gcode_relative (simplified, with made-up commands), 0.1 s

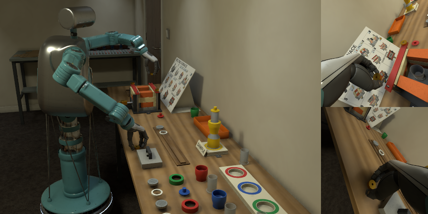R 330 -584 16, 0 -1 -100, 86 50 -1, 34, tips 15 23 124, 21 71 125, 4 72 125. L 544 93 204, 1 0 -100, -87 50 0, 19, tips 15 -28 125, 22 -63 126, 4 -62 125. Base. Camera 123 -2001 699, 21 92 -32, 97 -22 -1

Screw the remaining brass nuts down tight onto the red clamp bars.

T1 G91 G1 X0.0 Y0.0 Z0.0 A0.0 B0.0 C0.0 S26.3
T1 M100 (thumb) 0.0 1.0 0.0
T1 M100 (index) 0.0 -1.6 0.0
T1 M100 (middle) 0.0 -1.2 0.0
T2 G91 G1 X0.0 Y0.0 Z0.0 A0.0 B0.0 C0.0 S4.3
